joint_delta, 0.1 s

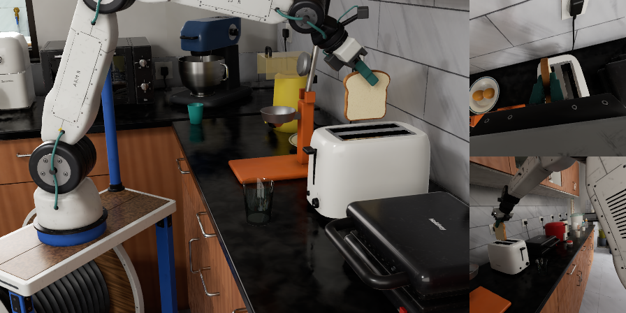R joints -28 15 88 20 35 151, 857 357 309, 50 50 -71, 70 -71 0, 11. Camera 1282 -876 560, -52 79 -32, 84 54 -2

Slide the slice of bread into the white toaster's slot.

R502502501509500487499
